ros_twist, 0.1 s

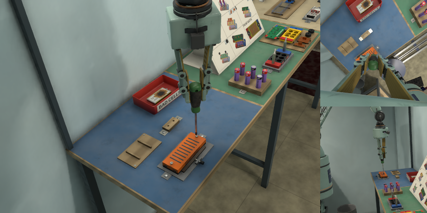R 608 -17 203, 0 0 -100, -71 -70 0, 31. Base. Camera 186 601 771, 52 -58 -63, -78 -61 -8

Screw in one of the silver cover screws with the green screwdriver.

twist: {linear: {x: -0.008, y: -0.003, z: -0.001}, angular: {x: 0.00, y: 0.00, z: 1.54}}
gripper: {position: 0.000}
cmd_vel: {linear: {x: 0.000, y: 0.000}, angular: {z: 0.00}}
